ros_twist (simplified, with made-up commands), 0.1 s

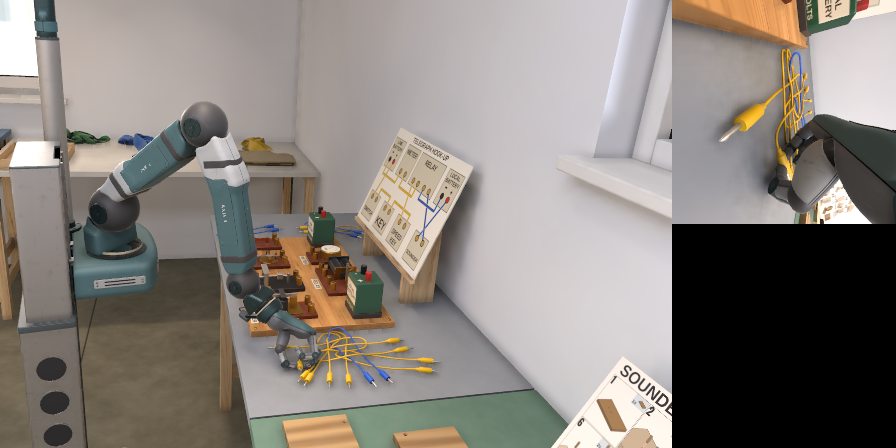R 414 -374 1, -5 -61 -79, 99 -11 2, 2, tips 17 33 106, 18 57 108, 7 43 72. Base. Camera -13 -1443 755, 39 86 -33, 92 -39 7

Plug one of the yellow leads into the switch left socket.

twist: {linear: {x: 0.001, y: 0.008, z: 0.014}, angular: {x: -0.01, y: 0.00, z: 0.03}}
gripper: {position: 0.002}
thumb: {thumb_x: 0.000, thumb_y: 0.000, thumb_z: 0.000}
index: {index_x: 0.000, index_y: 0.000, index_z: 0.000}
middle: {middle_x: 0.000, middle_y: 0.000, middle_z: 0.000}
cmd_vel: {linear: {x: 0.000, y: 0.000}, angular: {z: 0.00}}
